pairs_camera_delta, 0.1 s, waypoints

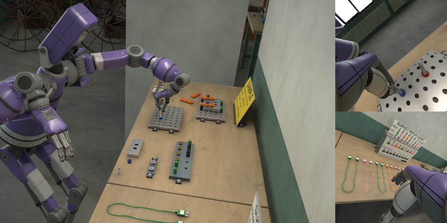R -351 115 1059, -7 87 48, 76 36 -55, 96, tips 15 -12 123, 21 106 124, 4 106 125, -13 107 122. L -34 -16 1824, -7 88 48, 96 19 -21, 0, tips 16 -37 124, 16 -56 125, 7 -45 63, -10 -43 56. Base. Camera 954, 7 -87 -48

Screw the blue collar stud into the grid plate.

R: position x=+1 y=+0 z=+0 thumb thumb_x=+0 thumb_y=+0 thumb_z=+0 | L: position x=+0 y=+0 z=-1 rotation rx=+0.7 ry=-6.7 rz=-3.9 thumb thumb_x=+0 thumb_y=+0 thumb_z=+0 index index_x=+1 index_y=+1 index_z=+0 middle middle_x=+0 middle_y=+0 middle_z=+0 ring ring_x=+0 ring_y=+0 ring_z=+0 | base forward=+0 left=+0 turn_left=+0.0
